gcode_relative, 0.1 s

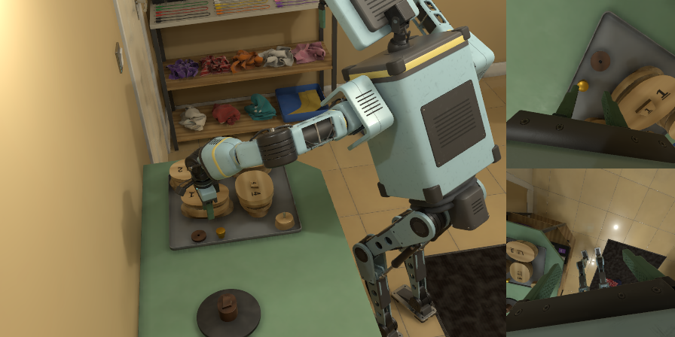R 513 -102 462, 0 0 -100, 0 -100 0, 110. L 283 680 121, 1 0 -100, 96 -27 1, 42. Base. Camera -1004 1352 1395, 66 -44 -61, -60 -79 -8

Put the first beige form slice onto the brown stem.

T2 G91 G1 X21.2 Y-10.6 Z-0.4 A0.0 B-0.1 C-4.6 S42.2
